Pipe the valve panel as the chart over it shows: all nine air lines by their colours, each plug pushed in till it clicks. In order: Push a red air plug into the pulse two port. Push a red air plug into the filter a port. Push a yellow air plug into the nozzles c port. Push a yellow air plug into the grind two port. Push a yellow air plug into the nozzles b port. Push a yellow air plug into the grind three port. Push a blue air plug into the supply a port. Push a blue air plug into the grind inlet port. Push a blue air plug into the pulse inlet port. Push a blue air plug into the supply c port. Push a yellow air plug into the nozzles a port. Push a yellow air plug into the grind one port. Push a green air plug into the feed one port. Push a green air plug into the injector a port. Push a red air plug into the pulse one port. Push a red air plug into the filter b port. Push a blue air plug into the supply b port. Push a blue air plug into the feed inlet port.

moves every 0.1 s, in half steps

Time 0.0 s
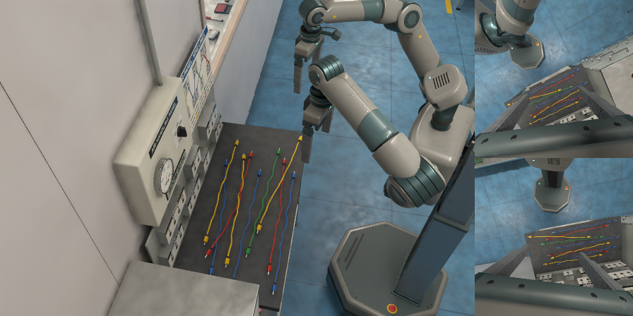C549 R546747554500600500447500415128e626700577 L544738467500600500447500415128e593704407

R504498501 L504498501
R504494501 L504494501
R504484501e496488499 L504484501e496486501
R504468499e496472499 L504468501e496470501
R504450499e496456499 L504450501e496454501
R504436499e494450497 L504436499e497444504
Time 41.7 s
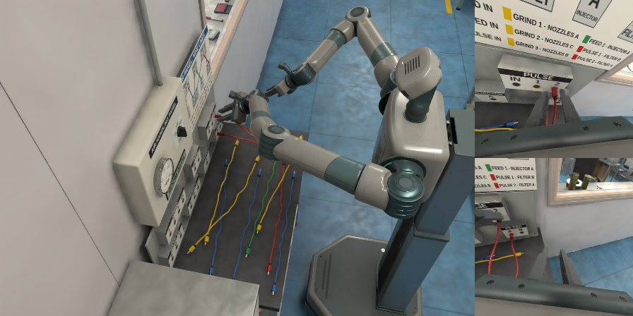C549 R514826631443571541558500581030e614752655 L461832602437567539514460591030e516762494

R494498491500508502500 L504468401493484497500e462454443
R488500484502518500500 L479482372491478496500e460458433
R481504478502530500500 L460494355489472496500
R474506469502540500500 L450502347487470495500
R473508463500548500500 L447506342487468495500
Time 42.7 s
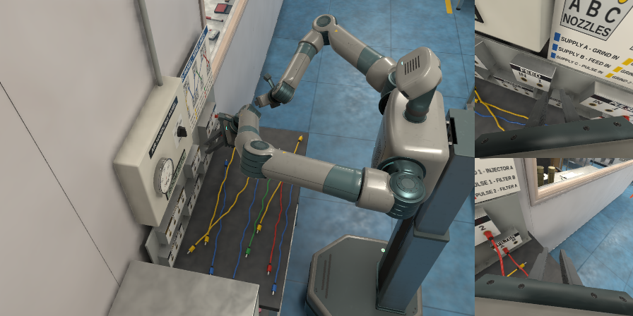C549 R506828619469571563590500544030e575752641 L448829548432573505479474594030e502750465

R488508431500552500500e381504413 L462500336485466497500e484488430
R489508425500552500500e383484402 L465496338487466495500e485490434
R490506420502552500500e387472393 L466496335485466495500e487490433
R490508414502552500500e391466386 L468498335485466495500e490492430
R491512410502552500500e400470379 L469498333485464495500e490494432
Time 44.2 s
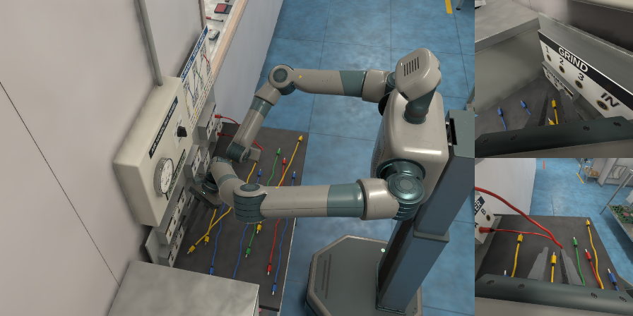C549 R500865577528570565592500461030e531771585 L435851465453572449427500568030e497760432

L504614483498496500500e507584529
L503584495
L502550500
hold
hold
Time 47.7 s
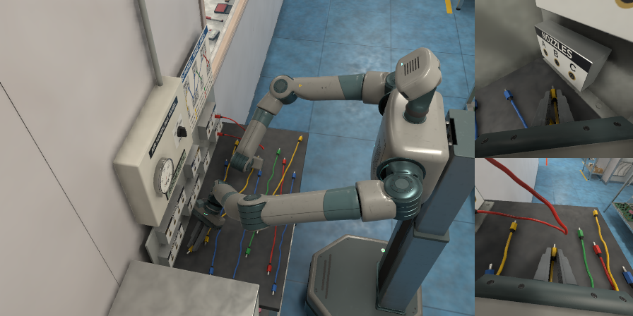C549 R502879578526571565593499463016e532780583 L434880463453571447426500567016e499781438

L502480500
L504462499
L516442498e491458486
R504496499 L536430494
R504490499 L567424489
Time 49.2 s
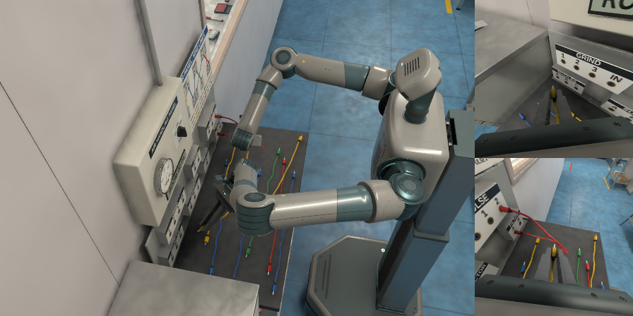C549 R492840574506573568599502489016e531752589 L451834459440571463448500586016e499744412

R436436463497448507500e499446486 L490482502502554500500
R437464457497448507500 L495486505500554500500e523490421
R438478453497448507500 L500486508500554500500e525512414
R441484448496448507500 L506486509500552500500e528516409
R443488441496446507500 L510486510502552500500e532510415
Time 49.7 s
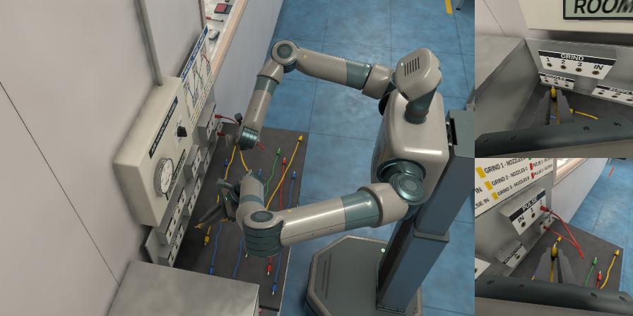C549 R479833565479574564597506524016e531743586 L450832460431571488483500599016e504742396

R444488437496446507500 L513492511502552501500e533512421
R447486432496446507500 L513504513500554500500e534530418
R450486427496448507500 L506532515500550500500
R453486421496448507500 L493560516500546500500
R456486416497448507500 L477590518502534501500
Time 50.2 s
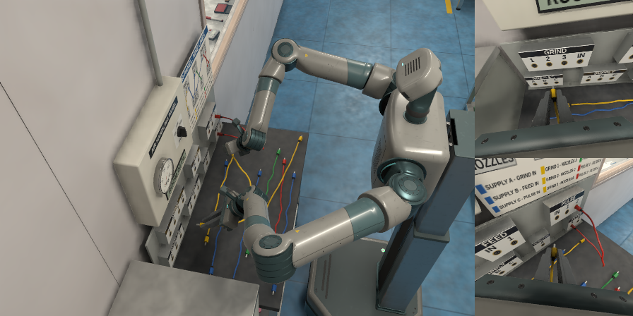C549 R469831550455574550582511557016e531739584 L450837462431571512517500599016e510747382

R459484413497446507500 L465606516502524501500
R465482410496446507500 L457616516
R470482406495446505500 L450616516500506500500
R477480401495446505500 L444602517
R480480398496448507500e499488488 L442582515
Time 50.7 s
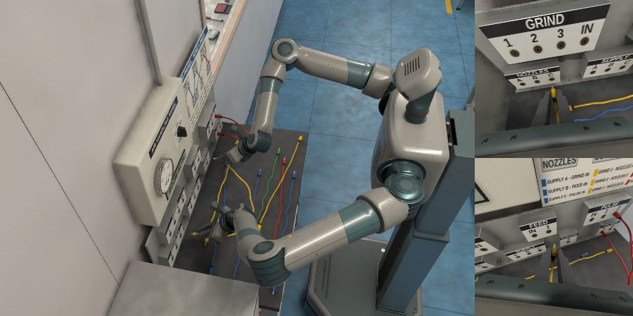C549 R462828532437572529555515582016e530737582 L440859466432571517525500597016e508761386

R488480394496448507500 L452552513
R492480395496448507500 L467526510
R497480406497454505500 L482506504
R502482421497462505500
R502488448497474503500 L499498502
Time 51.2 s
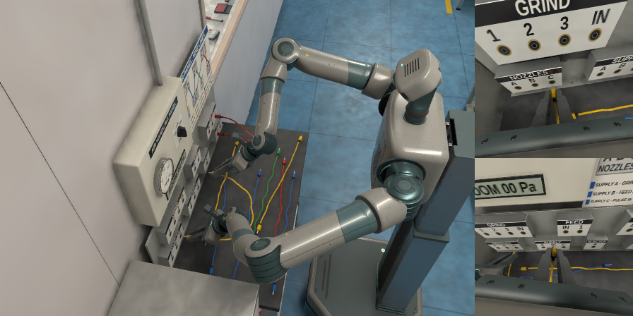C549 R460825513429570506527519595016e530735579 L434864467432571517524500597016e506766390

R503492470
hold
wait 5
R503498503
hold
hold
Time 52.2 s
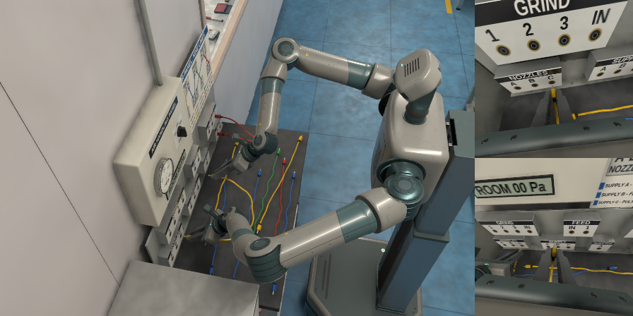C549 R460824510428570503523520595016e530735580 L434864467432571517524500597016e506766391

L499498502501500506500
L493498504502500510500
L486498503503500512500
L481496505502500510500
L481496505
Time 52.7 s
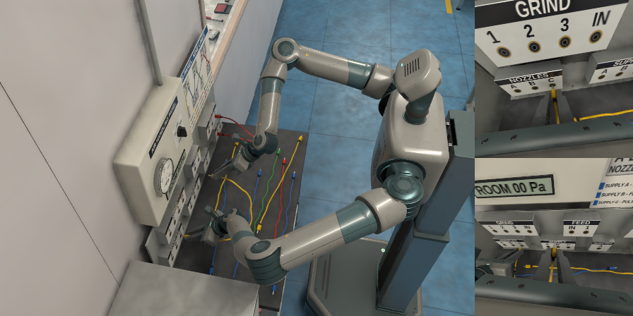C549 R460824510428570503523520595016e530735580 L432864467428567518524499597016e506769390

L485498506501500504500
L491496504
hold
hold
L497496503
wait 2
L491496504
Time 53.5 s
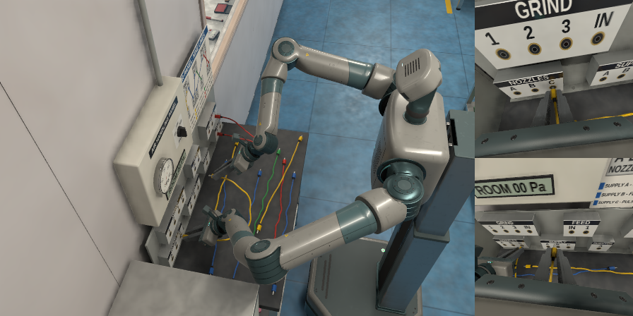C549 R460824510428570503523520595016e530735580 L430864467428567518524499597016e506770391

L485496506
L477496507e491496523
L477496507
L477496507
hold
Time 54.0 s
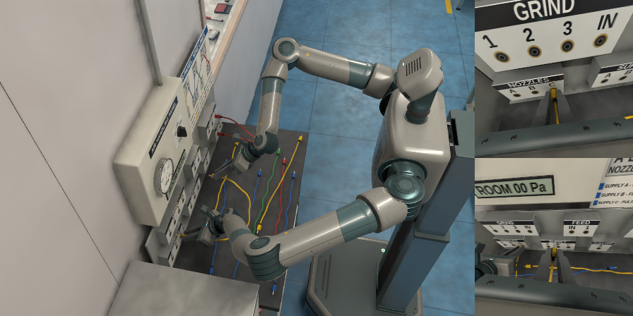C549 R460824510428570503523520595016e530735579 L428864468428567518524499597016e505768393

L487496505
L491496504
L499494502
L508494500
hold
hold
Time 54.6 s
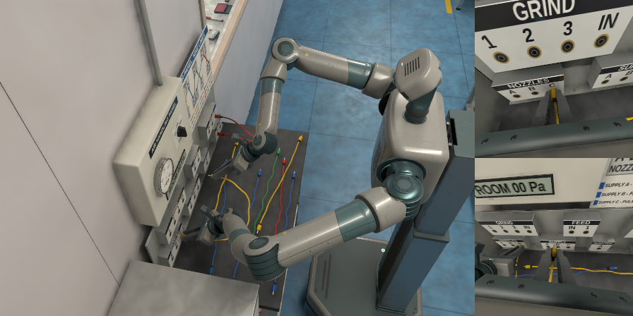C549 R460824510429570503523520595016e530735580 L428864468428567518524500597016e505769393

L509494502
hold
hold
hold
L509494502500502500514
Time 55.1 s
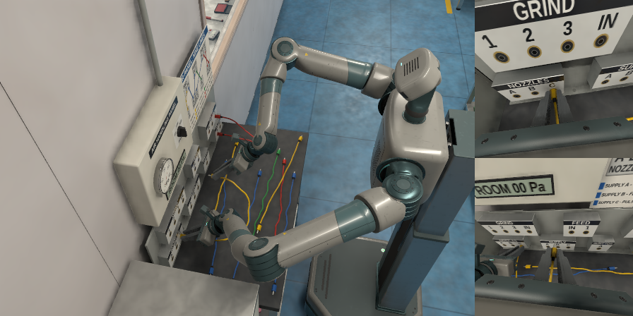C549 R460824510428570503523520595016e530735580 L428864468427566518524500597018e505769393

hold
hold
hold
L504498499
L512492497
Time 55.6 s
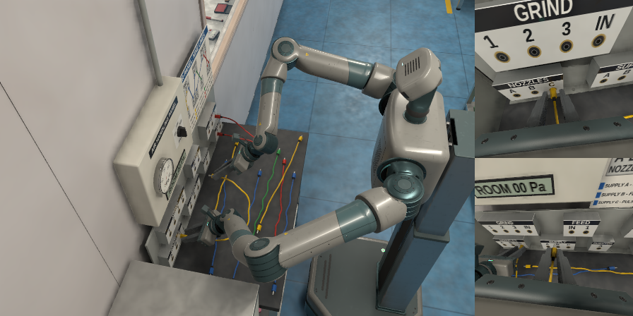C549 R460824510428570503523520595016e530735579 L429864468428566519525499597030e505769392

L525476494
L543454490
L560430486
L574408485
R501498496 L583392477500498500500
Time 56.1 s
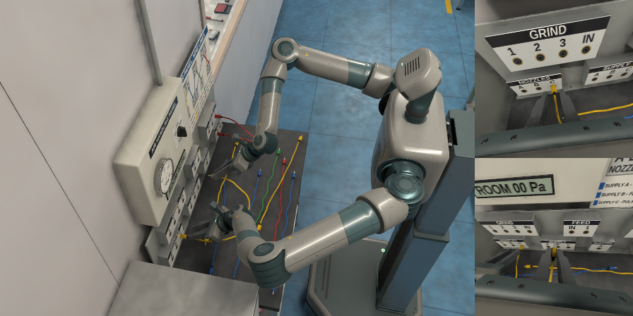C549 R460824510428570503523520595016e530735580 L437855466428566519525499597030e508763385

R499498486 L585382468500496500500
R494500466498498500500 L583384452500490498500e537430438
R487500443496498501500 L580392430499482496500e543434437
R482502420494500501500 L577408406499472496500e548444433
R474502397493500504500 L571426383499466494500
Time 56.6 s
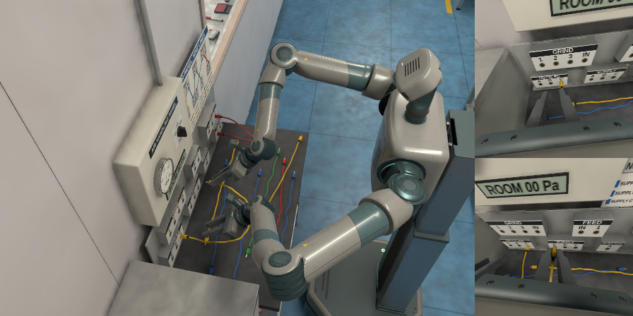C549 R457825501428570501522521595016e528737573 L454832453427567511515499599030e516750371

R470504380491500504500 L565446366499460494500
R465504366489500505500 L559466357498456492500
R460508362488498503500 L553480365498456492500
R450516362488498503500e488554378 L545488385499460494500
R439528377488498503500e495558382 L534492416497470497500e535516463
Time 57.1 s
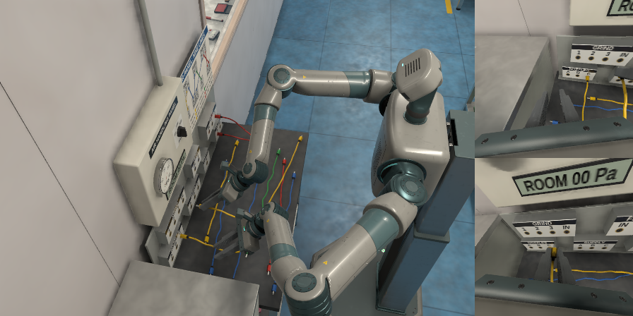C549 R449827474427569496522528594016e524745553 L465826427430570492488499599030e529747357

R429538399e499568391 L521496450e522520479
R427538433493500504500 Le511516487
R431528467 L504498493
R447516492
R470506503
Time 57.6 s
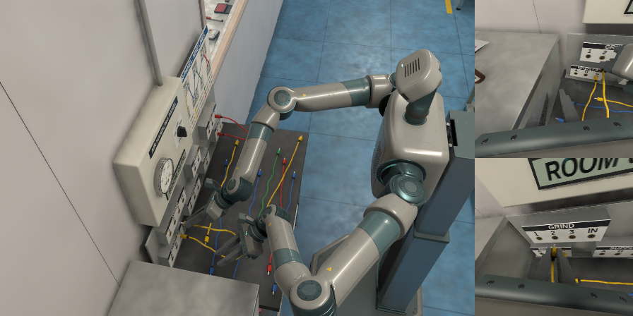C549 R436833463427568494522531592016e524756536 L466826422431571487482500598030e532750354

hold
hold
hold
hold
hold
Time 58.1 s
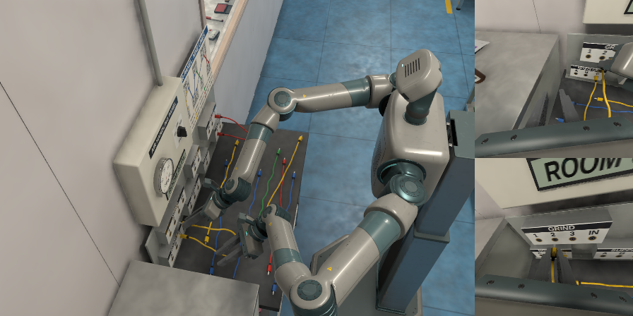C549 R434834463426567494521532592016e524757536 L467826422430571487482500598030e532750354

hold
hold
R495498503
R489498505
R479498505
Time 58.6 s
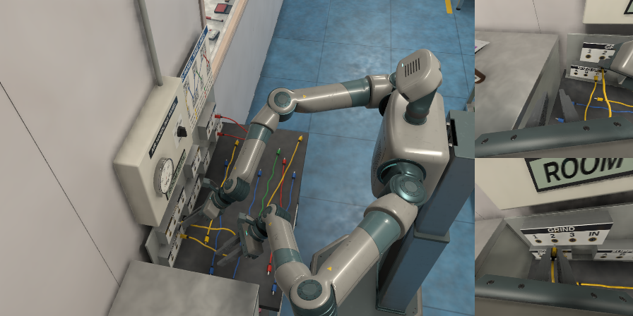C549 R433834463426567494521532592016e524757536 L467826422430571487482500598030e532750354

R473498506
R469498509
R469496509
R470496511
R470496511
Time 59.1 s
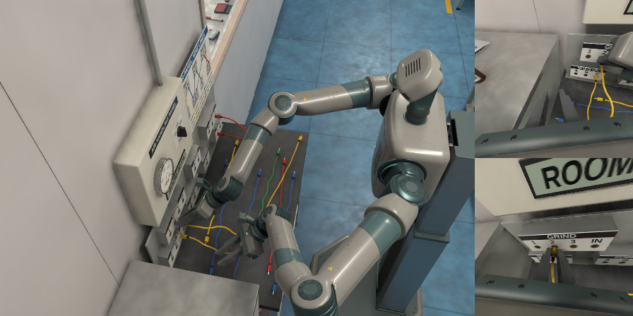C549 R428834464427568494521531592016e525759534 L467826422430571487482500598030e532750354

R474496510
hold
hold
R487498507
R497496505
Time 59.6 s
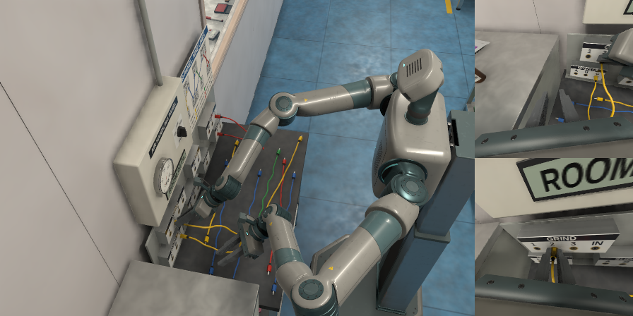C549 R427834464428569493521531592016e525760533 L467826422430571487482500598030e532750354

R505496503
R507496503
hold
hold
hold
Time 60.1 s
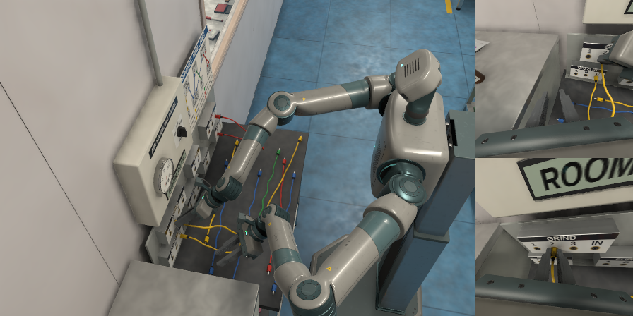C549 R427834464427568494521532592016e525759534 L466826422431571487482500598030e532750354

L504496501
hold
R505496503500500500514
hold
hold
hold
